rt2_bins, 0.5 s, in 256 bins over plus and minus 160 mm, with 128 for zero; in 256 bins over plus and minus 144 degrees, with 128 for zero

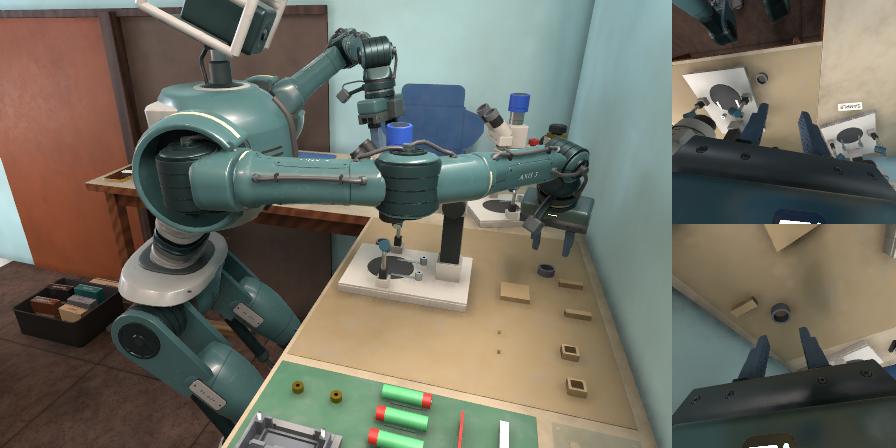R 652 -23 63, 19 36 -91, -89 46 0, 43. L 334 141 191, 15 -10 -98, 54 84 0, 43. Base. Camera 325 -852 472, -9 91 -41, 100 10 -1

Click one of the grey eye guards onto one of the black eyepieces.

0 128 128 101 128 128 128 156 128 128 128 128 128 128 155 128 128 128
